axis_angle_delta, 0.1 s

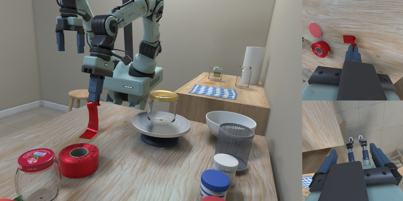R 363 9 979, 0 0 -100, 0 -100 0, 94. L 532 262 855, 26 0 -97, -97 1 -26, 3. Camera 1033 670 1050, -88 -38 -29, -41 91 6

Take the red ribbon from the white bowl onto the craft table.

right position: 0.0 0.0 0.0
left position: -5.6 0.0 -3.8; rotation: -0.04 1.00 0.00 8.0; gripper: 0.0
